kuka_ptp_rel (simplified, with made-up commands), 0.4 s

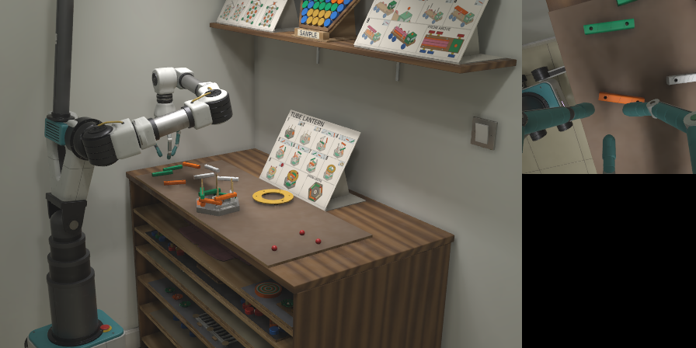R joints 111 20 -87 100 -76 95 -49, 448 51 130, 0 0 -100, 64 -77 0, 37, tips 0 -26 199, 21 12 200, -22 13 200. Torso joints 246. Base. Camera -819 -2055 863, 60 73 -32, 77 -63 0

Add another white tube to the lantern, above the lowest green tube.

PTP_REL {A1 -1.48, A2 0.00, A3 -2.31, A4 -6.95, A5 -1.78, A6 -1.06, A7 8.17}
GRIP(37.4)
SET_base({forward 0.0, left -0.4, turn_left 0.00})
